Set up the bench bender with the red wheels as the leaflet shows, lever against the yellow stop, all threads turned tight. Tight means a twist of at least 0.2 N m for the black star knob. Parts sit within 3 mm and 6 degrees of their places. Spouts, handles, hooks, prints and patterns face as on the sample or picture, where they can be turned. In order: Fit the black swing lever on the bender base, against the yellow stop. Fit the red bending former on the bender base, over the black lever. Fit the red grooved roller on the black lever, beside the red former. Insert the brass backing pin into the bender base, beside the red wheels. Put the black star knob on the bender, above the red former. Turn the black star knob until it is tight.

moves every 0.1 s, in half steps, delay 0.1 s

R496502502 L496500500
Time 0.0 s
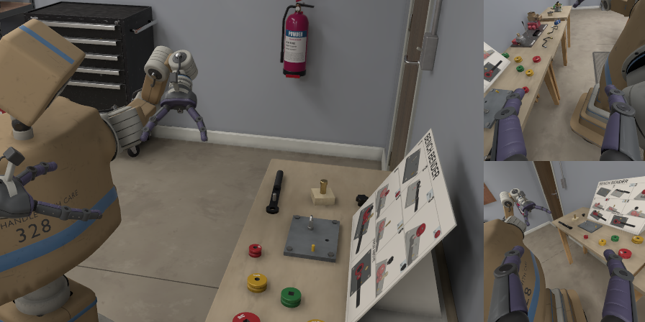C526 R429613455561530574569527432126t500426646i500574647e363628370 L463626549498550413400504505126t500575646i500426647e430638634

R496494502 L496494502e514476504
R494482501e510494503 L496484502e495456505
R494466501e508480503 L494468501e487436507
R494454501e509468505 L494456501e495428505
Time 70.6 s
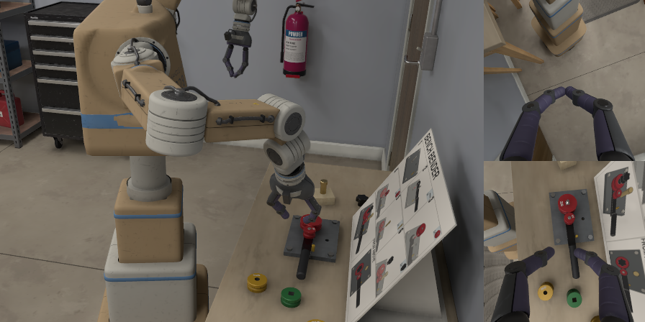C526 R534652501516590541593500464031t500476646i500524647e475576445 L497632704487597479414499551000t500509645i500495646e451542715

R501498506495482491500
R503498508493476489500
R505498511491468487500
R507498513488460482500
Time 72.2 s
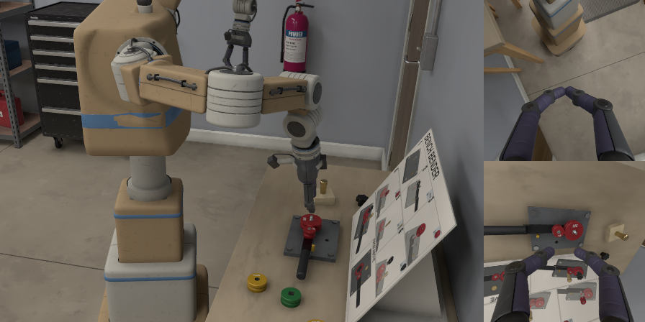C526 R546652520518595525505473596031t500476646i500524647e498570461 L497632704487597479414499551000t500508645i500495646e451542715

R510496550473396469500e546502556
R508496551473396469500e542502555
R504498555471392468500e541502561
R502496553469396470500e537496561
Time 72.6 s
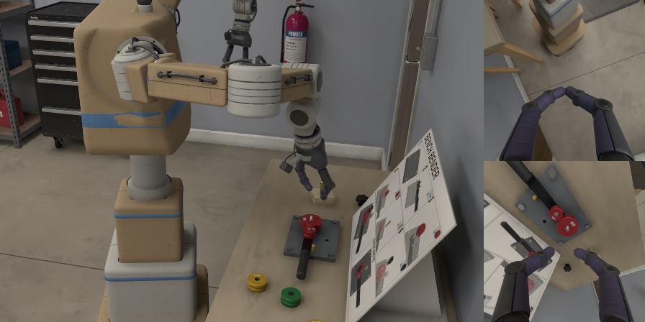C526 R549651531522595521431500572031t500476646i500523647e506569470 L497632704487597479414499551000t500508645i500495646e451542715

R502494555469396472500e535498562
R499494556471398472500e531502562
R497496556471398472500e527504560
R494496552471402474500e524504557
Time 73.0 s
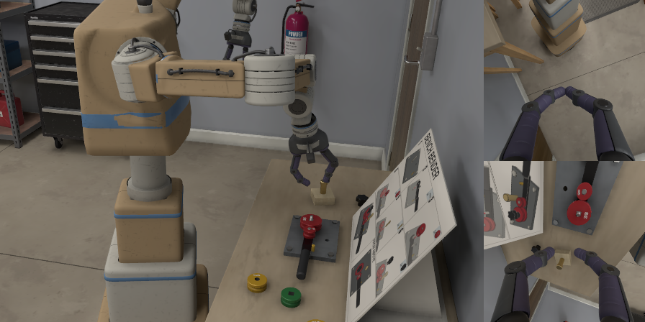C526 R550651543526595518404527499031t500476646i500523647e513568482 L497632704487597479414499551000t500508645i500495646e451542715

R492496551471406474500e522508557
R490494551473412477500e518506554
R490494549473414477500e514504550
R488496547475418477500e512506550
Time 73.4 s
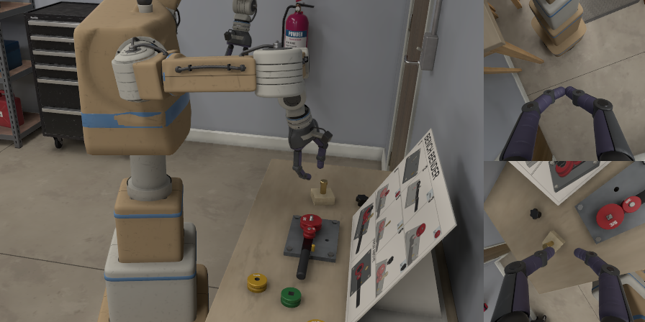C526 R550650555531593518436534431031t500476646i500523647e517568493 L497632704487597479414499551000t500508645i500495646e451542715

R487496545474424479500e511508548
R485496541476432481500e508506539
R486496537478436481500e506506537
R486496533480442484500e504508531
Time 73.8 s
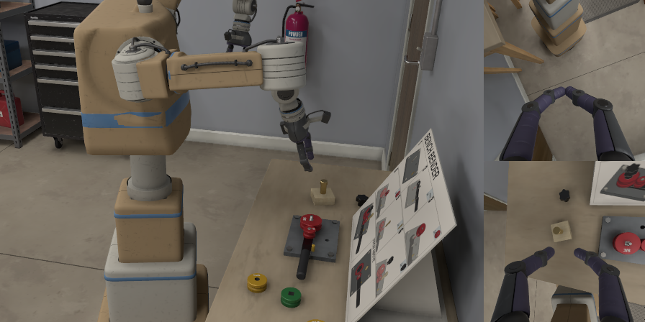C526 R548649566535592518491523403031t500476646i500523647e519567502 L497632704487597479414499551000t500508645i500495646e451542715

R487496529484450486500e503508525
R487496527485456488500e503508527
R488498521487464488500e502506520
R488498515491472491500e502508518
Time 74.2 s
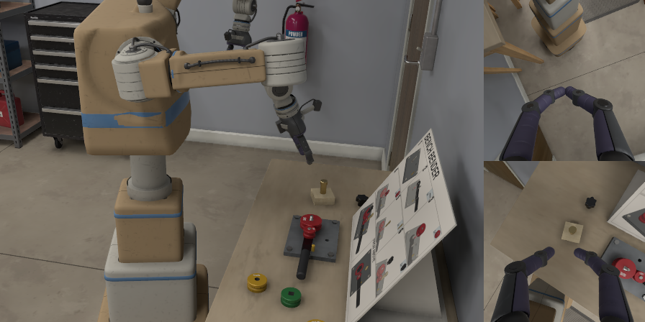C526 R547648573537591520532508406031t500476646i500523647e520568508 L497632704487597479414499551000t500508645i500495646e451542715

R491498511493480493500e501506510 Lt500497499
R493498505496488498500e501506508 Li500504498
R494498501498494500500
hold
